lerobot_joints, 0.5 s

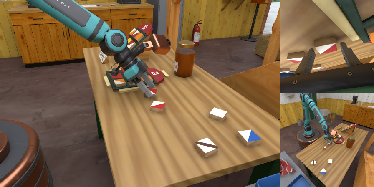R joints -12 11 116 -35 20 48, 806 111 24, 61 -7 -79, 11 99 0, 61. Camera 815 -597 404, -6 87 -49, 100 7 0
{"j1.pos": -11.7, "j2.pos": 10.6, "j3.pos": 116.4, "j4.pos": -34.9, "j5.pos": 19.6, "j6.pos": 47.8, "grip.pos": 55}

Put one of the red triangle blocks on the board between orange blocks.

{"j1.pos": -11.7, "j2.pos": 10.8, "j3.pos": 116.4, "j4.pos": -35.1, "j5.pos": 19.6, "j6.pos": 47.9, "grip.pos": 23}
